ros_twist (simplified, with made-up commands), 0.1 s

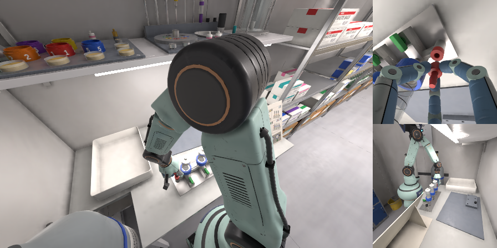R 317 81 110, 1 -24 -97, 86 50 -12, 15, tips 0 -15 145, 14 8 145, -14 8 145. Base. Camera 41 170 724, 63 -35 -69, -48 -87 0

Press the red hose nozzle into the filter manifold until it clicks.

twist: {linear: {x: 0.000, y: 0.000, z: 0.000}, angular: {x: 0.00, y: 0.00, z: 0.00}}
gripper: {position: 0.000}
thumb: {thumb_x: 0.000, thumb_y: 0.000, thumb_z: 0.000}
index: {index_x: 0.000, index_y: 0.000, index_z: 0.000}
middle: {middle_x: 0.000, middle_y: 0.000, middle_z: 0.000}
cmd_vel: {linear: {x: 0.000, y: 0.000}, angular: {z: 0.00}}
